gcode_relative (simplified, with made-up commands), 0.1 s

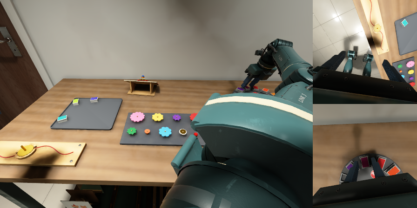R 76 -863 40, 23 -20 -95, -68 -73 -1, 37. L 462 4 225, 0 0 -100, 0 -100 0, 110. Base. Head -54 37. Camera 81 -70 397, 47 -65 -60, -81 -59 0

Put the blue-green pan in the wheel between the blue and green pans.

T1 G91 G1 X7.7 Y8.1 Z3.8 A0.2 B0.1 C0.2 S37.3
